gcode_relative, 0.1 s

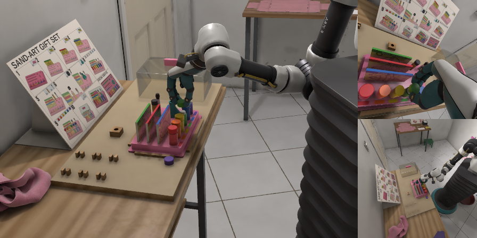R 387 -371 967, 1 -1 -100, 54 -84 1, 18, tips 15 29 124, 24 62 126, 6 63 125, -11 42 56, -22 42 51. Base. Camera 664 750 1541, -20 -85 -48, -97 26 -5

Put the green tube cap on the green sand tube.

G91 G1 X-1.4 Y-1.1 Z-6.8 A0.1 B0.0 C-0.2 S3.9
